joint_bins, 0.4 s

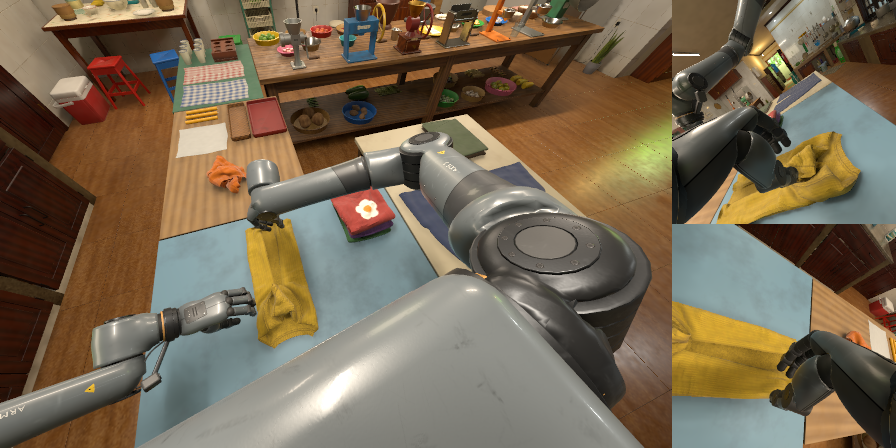R joints 61 40 -80 97 56 -62 19, 547 -37 139, -10 -36 -93, 56 75 -35, 29, tips 17 24 124, 26 70 125, 6 70 125, -15 70 121. L joints 63 82 -122 124 18 23 23, 324 120 140, -2 -38 -92, -6 92 -38, 31, tips 16 -23 123, 26 -71 124, 6 -71 125, -15 -71 121. Torso joints 752. Base. Camera 112 -33 734, 49 -25 -83, -46 -89 0

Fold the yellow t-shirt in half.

88 163 132 191 72 134 196 78 128 128 128 128 128 128 128 128 128 128 128 128 35 143 220 163 169 55 88 91 128 129 128 128 127 128 128 127 128 128 127 128 128 128 128 128
